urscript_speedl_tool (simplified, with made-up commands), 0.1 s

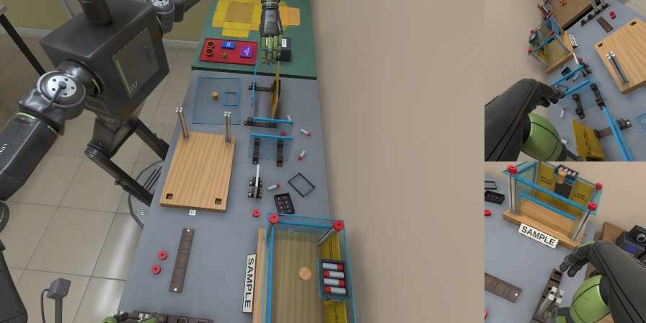R -209 669 24, 3 95 31, 100 0 -9, 50, tips 15 14 124, 23 80 125, 6 79 125, -10 40 66, -21 39 60. L 96 577 868, 1 100 -8, -4 8 100, 96, tips 15 12 123, 21 -106 124, 4 -106 125, -13 -107 122, -28 -104 102. Base. Camera 892, 2 83 55, 100 -3 0

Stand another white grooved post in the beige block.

right: speedl(in_tool([-0.025, -0.001, 0.076, 0.00, 0.00, 0.00]), a=5)
right: rq_move(147)
right: set_thumb([0.000, 0.000, 0.000])
right: set_index([0.000, 0.000, 0.000])
right: set_middle([0.000, 0.000, 0.000])
right: set_ring([0.000, 0.000, 0.000])
right: set_little([0.000, 0.000, 0.000])
left: speedl(in_tool([0.000, 0.000, 0.000, 0.00, 0.00, 0.00]), a=5)
left: rq_move(0)
left: set_thumb([0.000, 0.000, 0.000])
left: set_index([0.000, 0.000, 0.000])
left: set_middle([0.000, 0.000, 0.000])
left: set_ring([0.000, 0.000, 0.000])
left: set_little([0.000, 0.000, 0.000])
set_base([0.000, 0.000, 0.00])
